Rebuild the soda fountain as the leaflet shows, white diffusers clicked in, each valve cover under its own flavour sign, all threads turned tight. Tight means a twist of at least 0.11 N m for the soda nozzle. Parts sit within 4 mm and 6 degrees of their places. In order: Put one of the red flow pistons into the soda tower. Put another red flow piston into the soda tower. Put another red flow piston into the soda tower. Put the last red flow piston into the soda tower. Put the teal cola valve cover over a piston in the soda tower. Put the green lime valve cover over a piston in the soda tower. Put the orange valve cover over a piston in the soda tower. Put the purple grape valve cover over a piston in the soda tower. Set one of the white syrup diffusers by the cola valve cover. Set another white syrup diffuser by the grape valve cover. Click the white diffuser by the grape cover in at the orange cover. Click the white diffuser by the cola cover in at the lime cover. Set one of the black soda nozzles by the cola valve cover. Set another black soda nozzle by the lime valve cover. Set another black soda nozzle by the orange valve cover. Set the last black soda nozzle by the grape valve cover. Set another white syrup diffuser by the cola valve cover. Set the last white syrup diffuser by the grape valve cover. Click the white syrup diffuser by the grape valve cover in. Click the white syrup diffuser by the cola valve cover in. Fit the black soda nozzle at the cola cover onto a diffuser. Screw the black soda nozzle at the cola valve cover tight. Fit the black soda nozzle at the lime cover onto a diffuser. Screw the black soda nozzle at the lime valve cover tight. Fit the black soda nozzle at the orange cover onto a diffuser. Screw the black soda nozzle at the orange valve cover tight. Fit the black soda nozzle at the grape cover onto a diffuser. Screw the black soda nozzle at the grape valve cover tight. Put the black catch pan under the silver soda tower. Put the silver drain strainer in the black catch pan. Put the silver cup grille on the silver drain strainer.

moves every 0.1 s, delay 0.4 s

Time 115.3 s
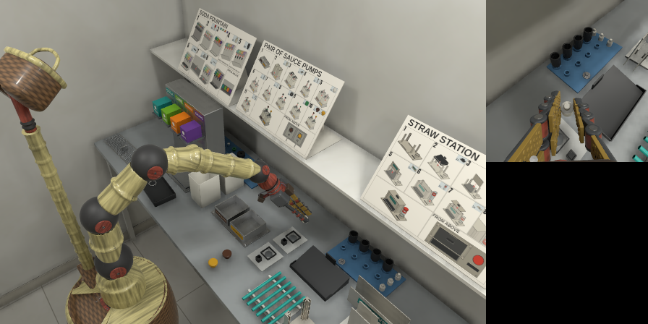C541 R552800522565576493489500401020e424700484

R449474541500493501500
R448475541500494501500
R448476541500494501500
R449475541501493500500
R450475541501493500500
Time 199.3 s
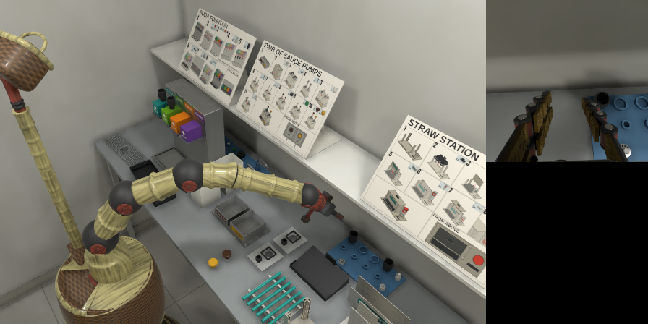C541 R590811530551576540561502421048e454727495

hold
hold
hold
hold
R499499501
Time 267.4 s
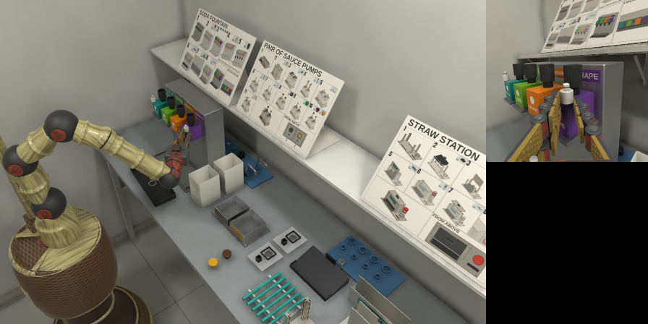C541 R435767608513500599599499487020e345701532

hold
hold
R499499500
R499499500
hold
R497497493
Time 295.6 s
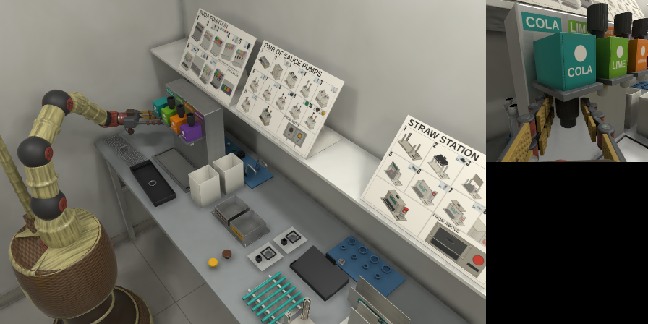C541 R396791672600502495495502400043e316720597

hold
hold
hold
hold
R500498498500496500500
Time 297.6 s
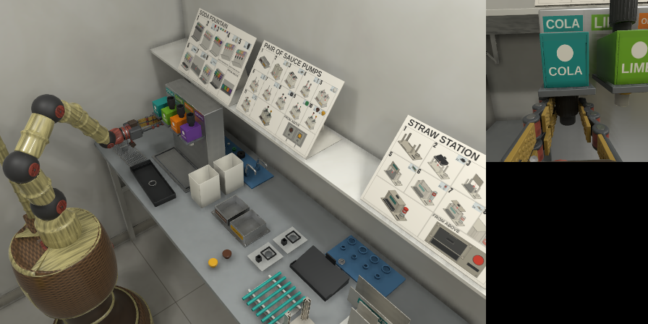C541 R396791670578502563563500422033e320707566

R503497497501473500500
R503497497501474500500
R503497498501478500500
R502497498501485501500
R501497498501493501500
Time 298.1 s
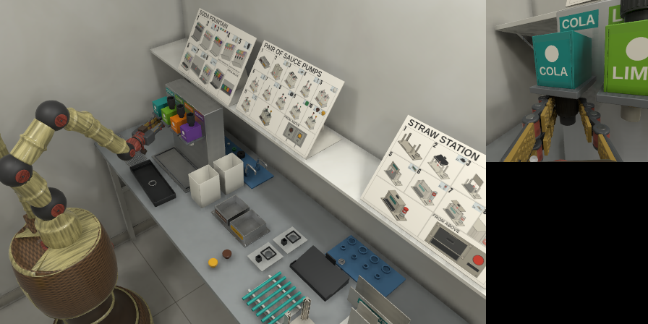C541 R398791669541502591591500459034e329707556

hold
hold
R500497498501498500511
hold
hold
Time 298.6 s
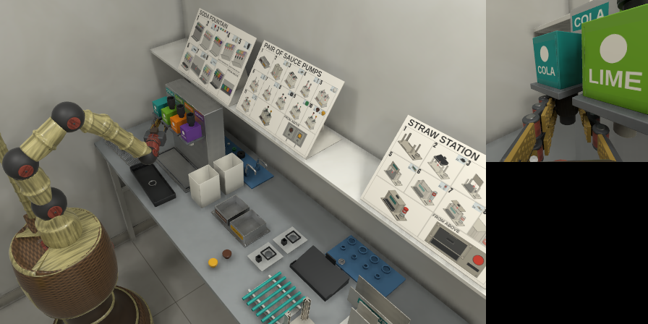C541 R399791669509502600600500491033e340709557

hold
hold
hold
R501497498
R499497487
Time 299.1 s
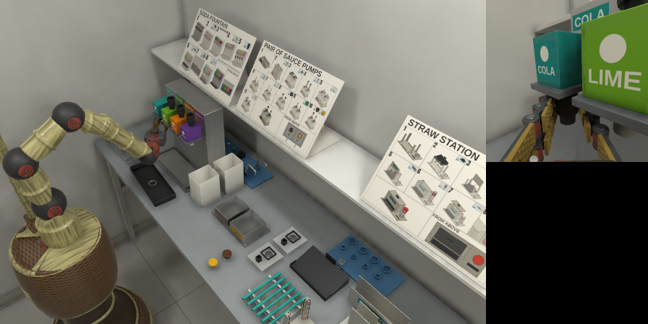C541 R399791668509502600600500491035e340709557

R497497474500502500500
R489495463500508500500
R481493459501515500503
R477487461501521499500
R480481467500523499500
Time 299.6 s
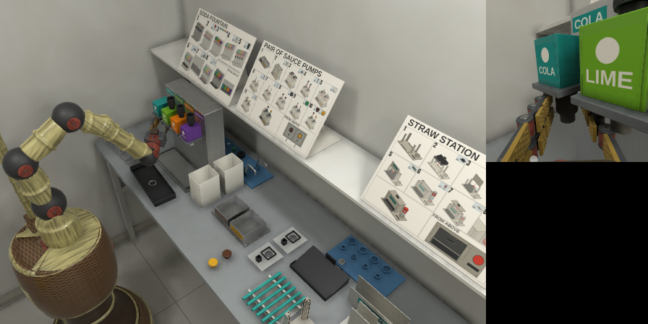C541 R398791665508502600600500492044e341709556

R491470476500525499500
R503461484500526500503
R513454492500526500500
R518452497500526500500
R521457502500524500500
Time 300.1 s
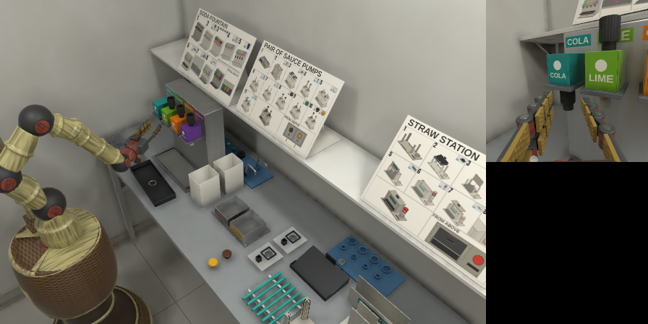C541 R390785647538501593593500462047e321702542

R523465506500521500500
R521478509500514500500
R517489509501507500500
R510496505
R504497501
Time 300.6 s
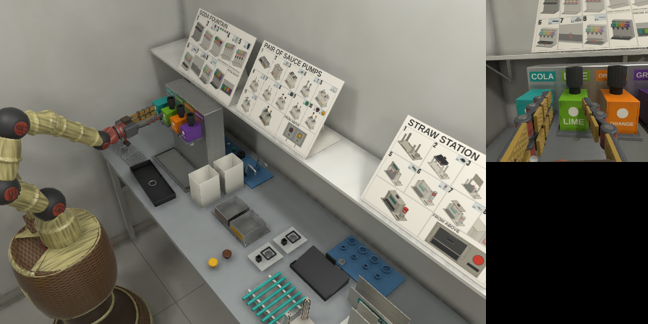C541 R397763645573500568568500427048e307696529

hold
hold
R506498504
R513497509
R516497511
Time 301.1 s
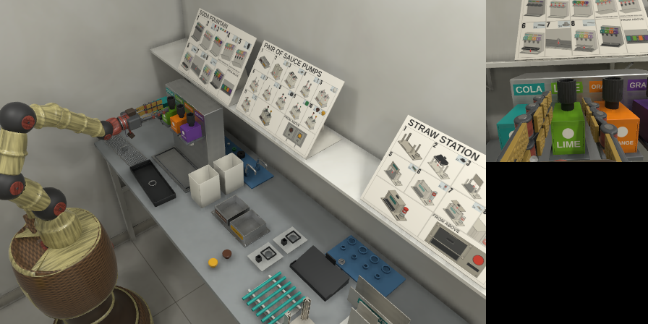C541 R404760649580500561561500420048e310695535

R514497508
R510498505
R507497504501501499481
R505498503
R504498502500500500500
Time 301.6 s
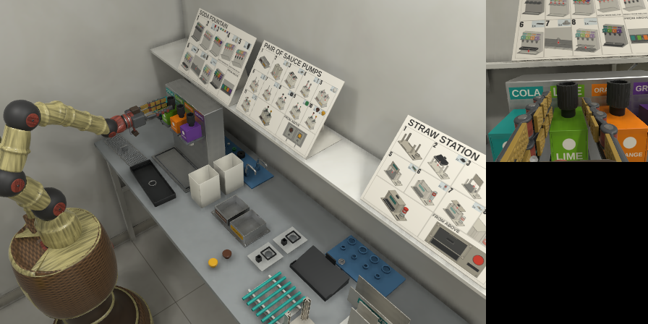C541 R409759653580500561561500420048e312695539

hold
hold
hold
hold
hold
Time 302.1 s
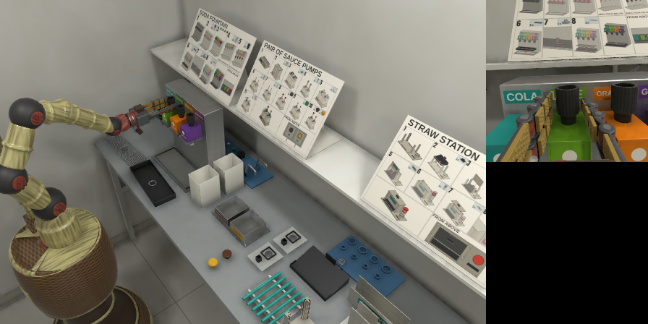C541 R412759655580499560560500420041e314696542

hold
hold
hold
R499498497
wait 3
R491492492500502500500
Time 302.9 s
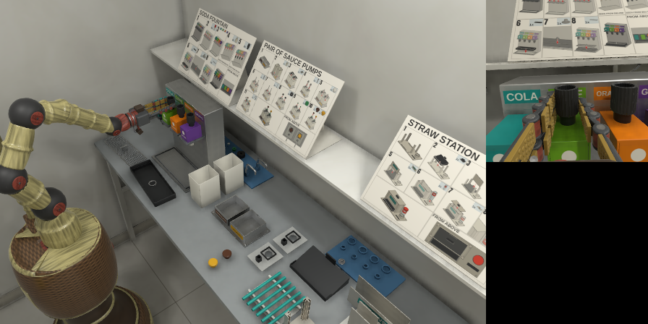C541 R412759655580500560560500420034e314696542

R480487484500505500500
R467489475500508500500
R462499472500511500500
R465516475500512499500
R473532482500513500500
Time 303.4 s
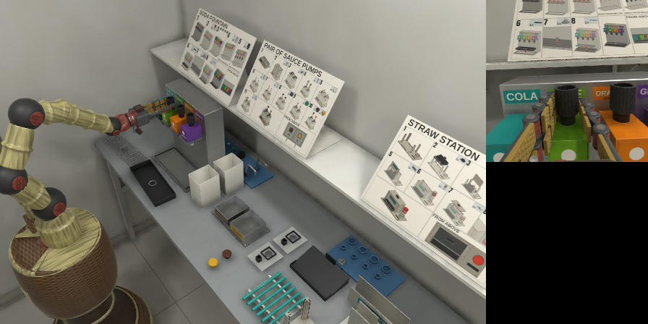C541 R411759654580500559559500420034e313695541

R482549489500513500500
R489557494500514500500
R496562499500514499500
R502561504500513500500
R512556510500513500500
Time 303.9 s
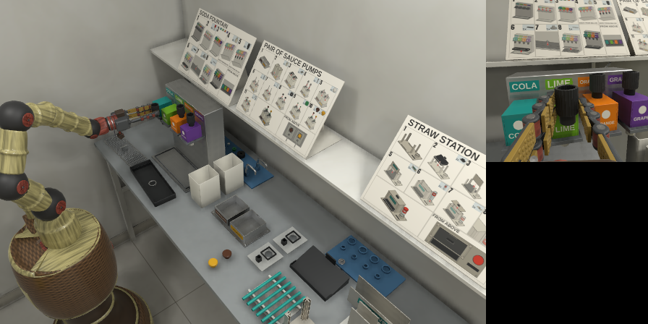C541 R394762642590500545545500410034e309694537

R521548515500513500500
R529535520500512501500
R533520522500511501500
R528502518500509501500
R520492511500506500500
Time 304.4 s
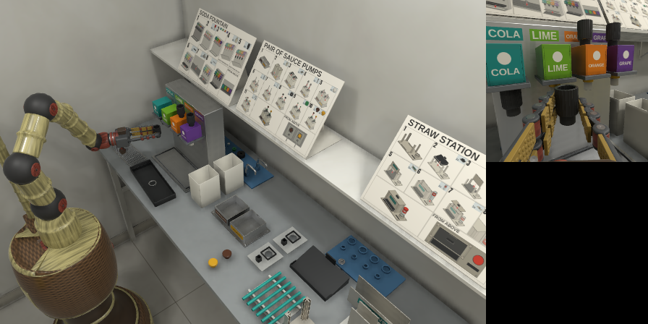C541 R394793644598499522522500402034e315708570

R510489505
hold
R500497499500500500500
hold
hold
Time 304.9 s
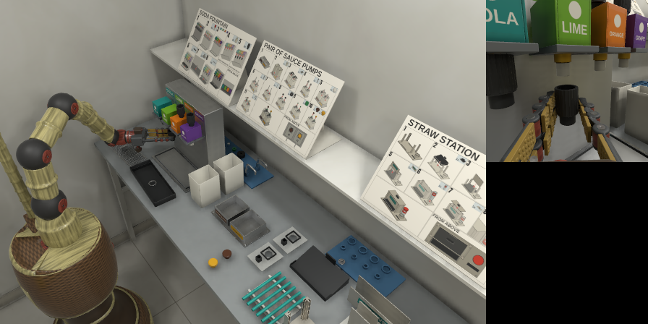C541 R408802654600500503503500400034e322720589

hold
hold
R500492498500500502500
R500486498500500503500
R500481499
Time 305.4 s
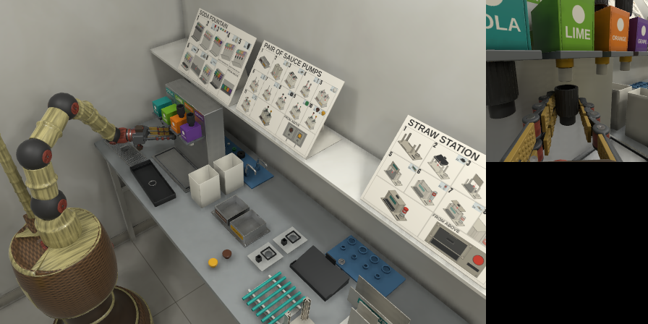C541 R408801655600500502502500400034e323720590

R499482498500500501500
R500483499
R500484499
R500490499
R500495498500499500500
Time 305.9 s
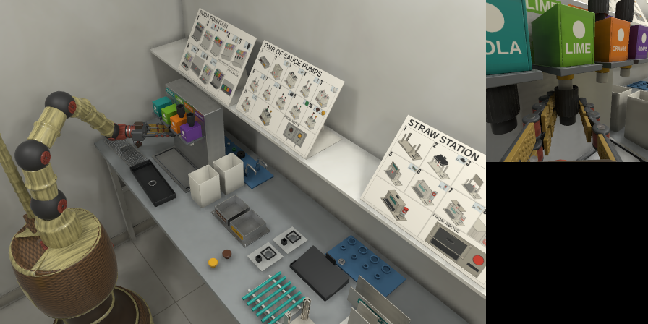C541 R408796654600503503503500400034e322716587

R499498497500493500500
R500498497500485500500
R501497496501476500500
R501497495501470500500
R501497495501468500500
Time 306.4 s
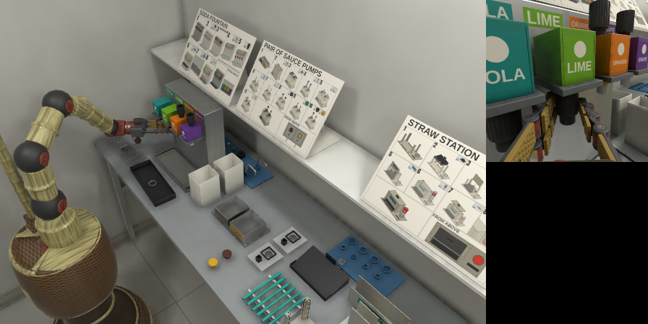C541 R409792655600503504504500400034e321713584

R501498496501470501500
R501498496501473501500
R501498497501475501500
R501498497501475501500
R501498498501475501500
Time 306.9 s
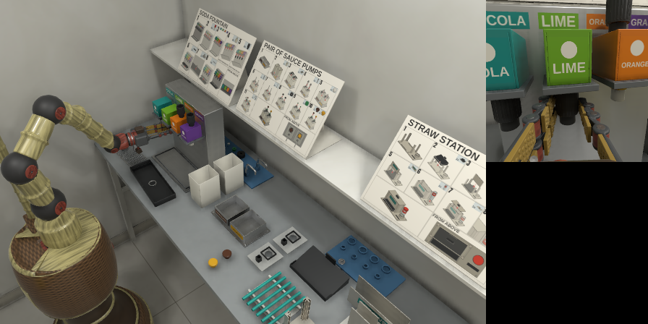C541 R409792653586503551551500414034e322706564

R501498498501475501500
R501498498501476501500
R501498498501479501500
R500498498501484501500
R499499499
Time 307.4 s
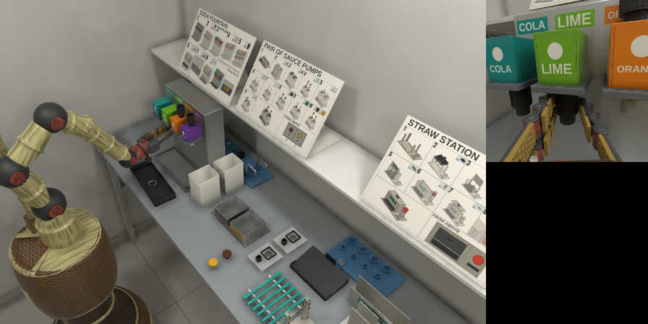C541 R410791652552503585585500448034e328705551

R498499499500498501500
R498499499
hold
hold
R500498498500500501510
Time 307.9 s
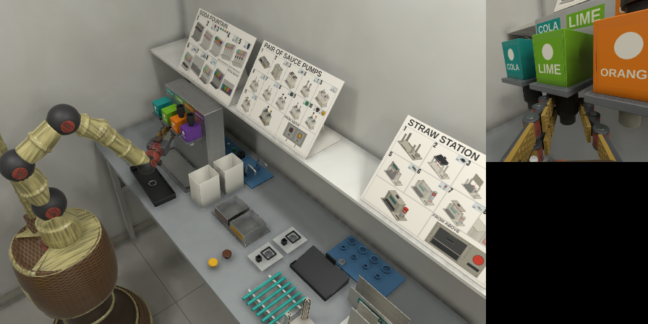C541 R411791652527503596596500473034e339707550

R500498498500501501500
R500497498501507501500
R499497499500514500500
R498497500500521500500
R497498500500525500500
R497500500500527500500
R497500500499527500500
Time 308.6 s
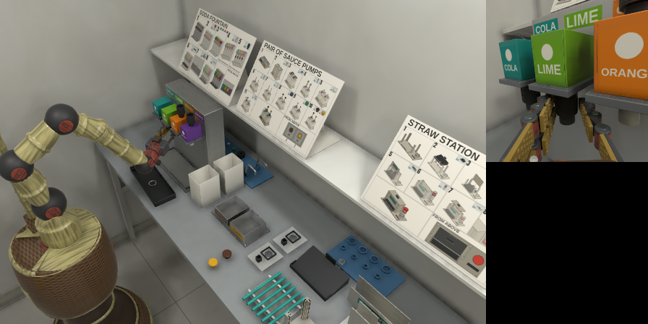C541 R411791652532502595595501468040e338707550

R498500500499527500500
R498499501499528500500
R498499501500530500500
R497498502500531500500
R497499502499534499500
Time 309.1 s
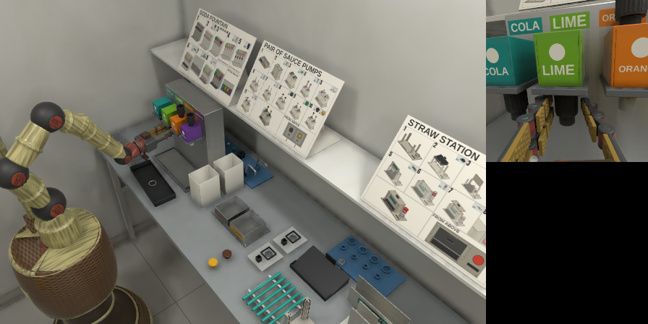C541 R410791652569503572572500431044e325706552

R497499502499534499500
R497500501499529500500
R498499500500520500485
R499498498500510500500
R500498497
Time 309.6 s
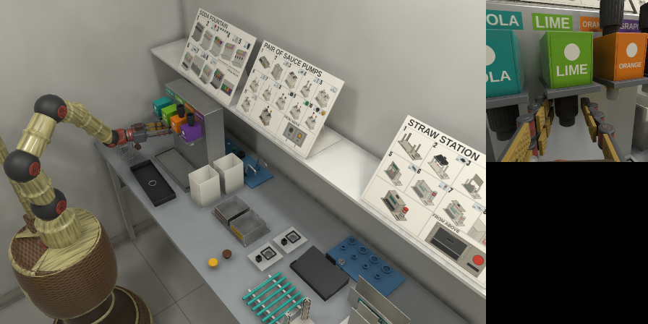C541 R409791654596503526526500404044e321709569

hold
hold
hold
hold
R500498498500501500500
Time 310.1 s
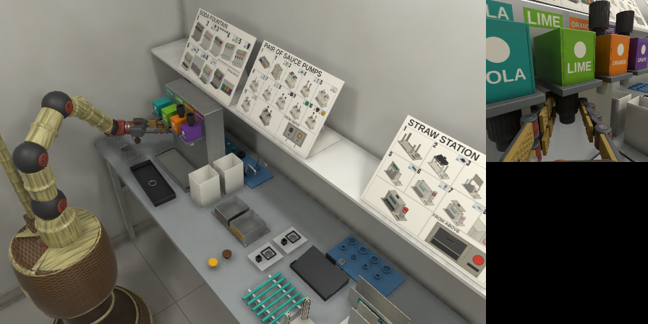C541 R408792655600503503503499400034e321714583

R500498498500499500500
R500498497501492500500
R501497496501483500500
R502497495501474500500
R503497495501469500500
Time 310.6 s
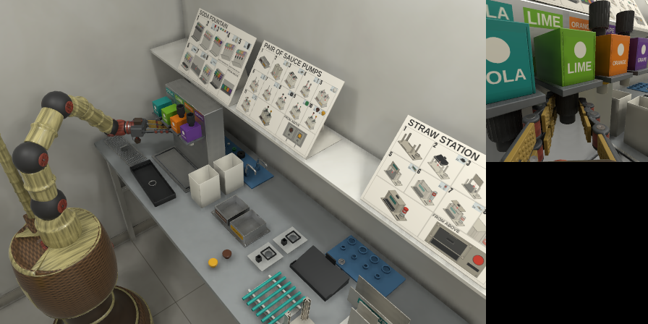C541 R408792655600503502502499400033e321714583

R503496495501469501500
R503496496501471501500
R503496496501473501500
R504496497501474500500
R504496497502475500500
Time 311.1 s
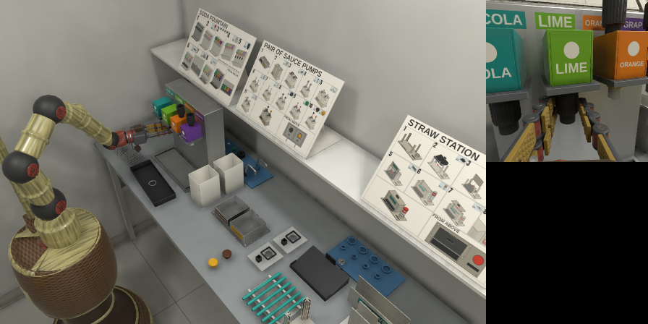C541 R409791653590503543543500410033e321708567

R504496498502476501500
R504496498502476501500
R504496498501477501500
R503496498501480501500
R503496498501486501500
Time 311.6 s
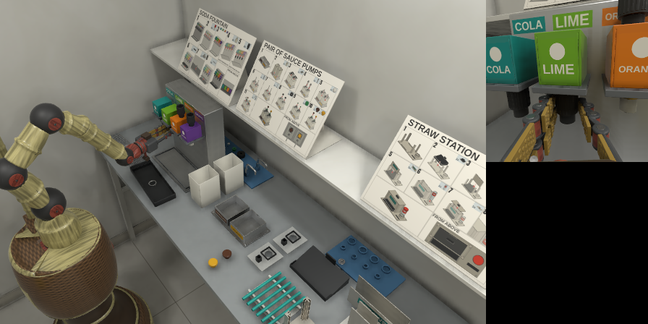C541 R410791652558503581581500442033e325706551

R502496498501493501500
R501496499501499501510
hold
hold
hold
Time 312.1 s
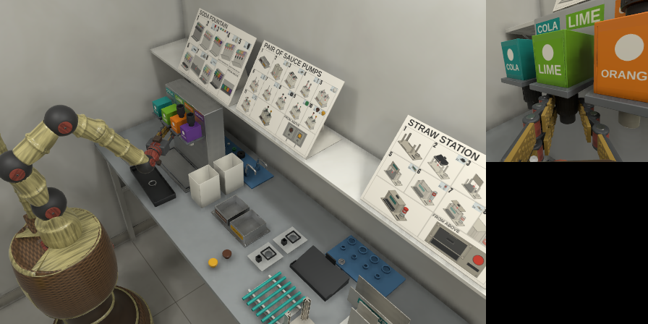C541 R411791651526504596597500474033e337707549

hold
hold
hold
hold
R499499499500503500500
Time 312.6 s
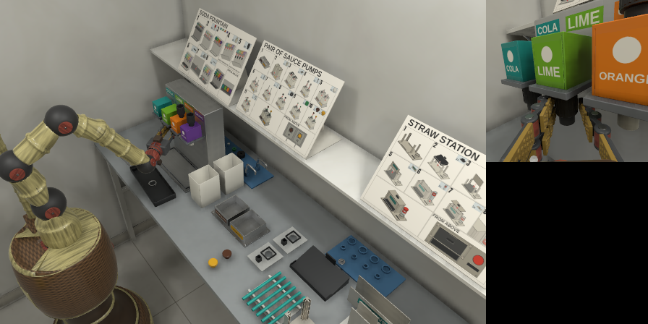C541 R411791651527503596596500473039e338707549

R499499499500510500500
R497498499500517499500
R496498500500523499500
R496498500500526500500
R497500500500527500500
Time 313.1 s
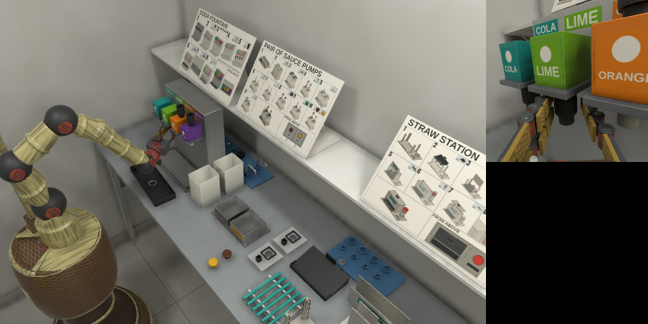C541 R411791652530503595596501470043e337707549

R498500500499527500500
R498500500499527500500
R498499501500529500500e494502531
R498500501500530500500
R498499502499532500500
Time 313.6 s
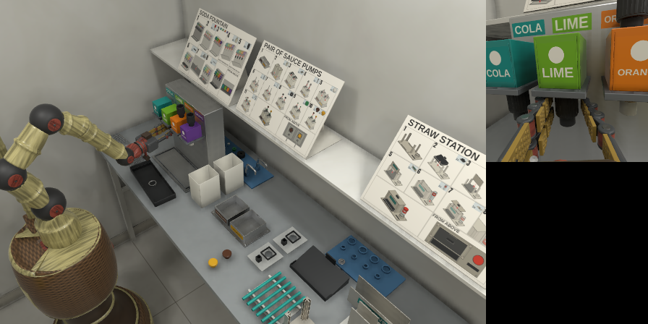C541 R410790652565502576576500435043e325706550

R498500501499535499500
R497499501500532499500
R497500501500526500486
R498498499500516500500
R499498498500507500500
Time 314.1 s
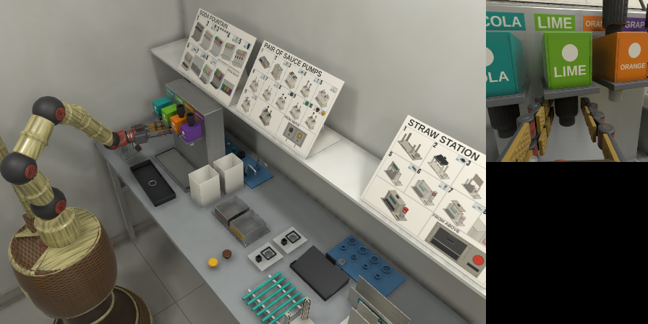C541 R409791654594503534534500406043e321708565

hold
hold
hold
hold
hold
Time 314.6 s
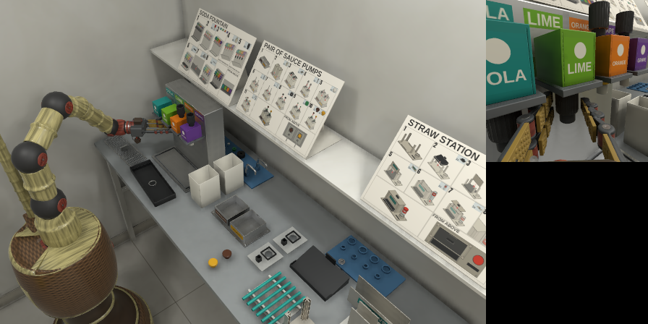C541 R408791655600503502502500400042e321714582

R500498498500500500495
R500498498500496500500
R501498497500489500500
R502497496500479500500
R503497495500471500500
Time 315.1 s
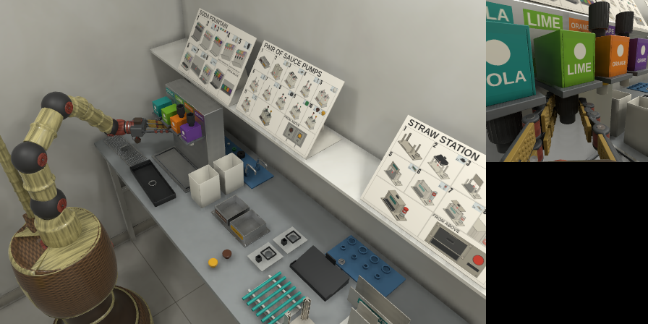C541 R408791655600503503503500400034e321714582

R503497495501468501500
R503497495501470501500
R503496496501472500500
R502496496501474500500
R501496495501474500500
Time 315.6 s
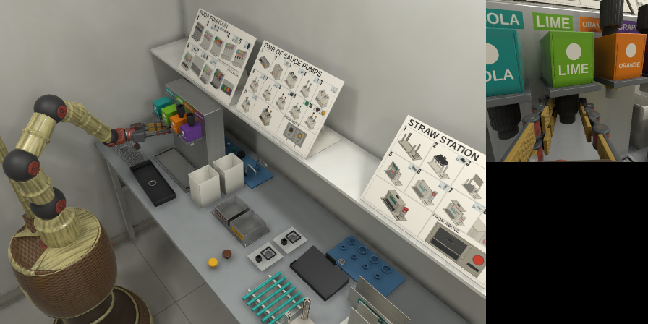C541 R409791654593503536536499407034e321709569

R501496495501475501500
R502496496501475501500
R503496496501475500500
R502496496502476500500
R502497496502480501500
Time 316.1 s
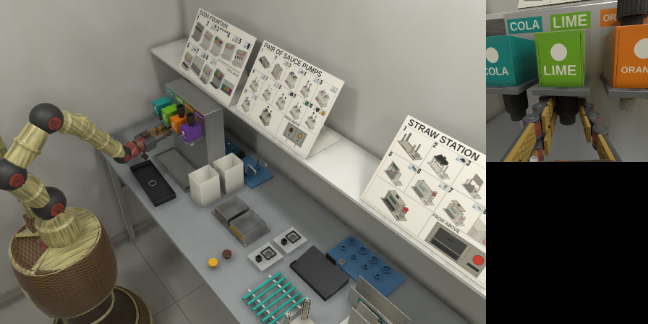C541 R410791653563503577577500437033e324706551

R502497496501488501500
hold
R500497497
hold
hold
